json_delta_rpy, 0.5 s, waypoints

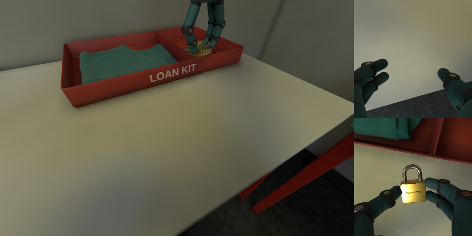R 430 -351 918, 0 0 -100, 2 -100 0, 34, tips 0 -25 145, 12 26 147, -12 26 146. L 425 219 987, 15 -10 -98, -52 -85 1, 78, tips 0 48 146, 12 -47 147, -12 -47 147. Base. Head -40 45. Camera 170 -52 1046, 54 -46 -71, -64 -77 0

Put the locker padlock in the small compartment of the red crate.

{"right": {"position": {"x": 68.2, "y": -165.5, "z": -28.2}, "rotation": {"roll": 0.1, "pitch": -0.2, "yaw": -13.0}, "grip": 0.15, "thumb": {"thumb_x": 0.0, "thumb_y": 20.2, "thumb_z": -8.0}, "index": {"index_x": 0.0, "index_y": -18.2, "index_z": -5.7}, "middle": {"middle_x": 0.0, "middle_y": -16.3, "middle_z": -4.7}}, "left": {"position": {"x": 0.1, "y": 0.0, "z": 0.5}, "thumb": {"thumb_x": 0.0, "thumb_y": -0.5, "thumb_z": 0.0}, "index": {"index_x": 0.0, "index_y": 0.2, "index_z": 0.0}, "middle": {"middle_x": 0.0, "middle_y": 0.1, "middle_z": 0.0}}, "base": {"forward": -0.2, "left": -0.1, "turn_left": 0.0}}
